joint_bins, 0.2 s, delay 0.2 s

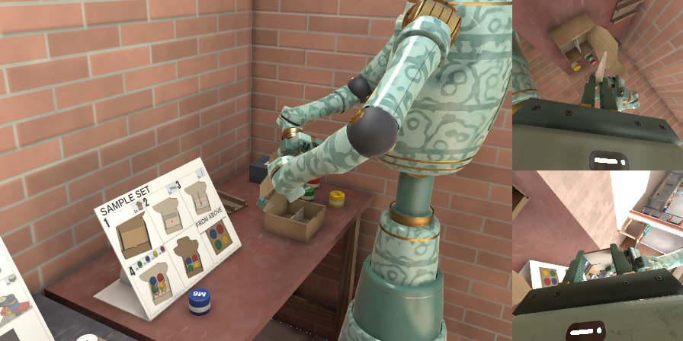R joints 34 10 -64 72 108 -72 1, 329 95 238, -31 74 -59, -67 28 69, 45. L joints 24 59 -67 96 -51 34 12, 346 180 248, 22 -85 -48, 65 -24 72, 10. Torso joints 577. Base. Camera 53 1400 784, 27 -89 -37, -95 -30 1

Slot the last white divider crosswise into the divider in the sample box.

128 128 128 128 128 128 128 93 128 128 128 128 128 128 128 0 128 128 128 128
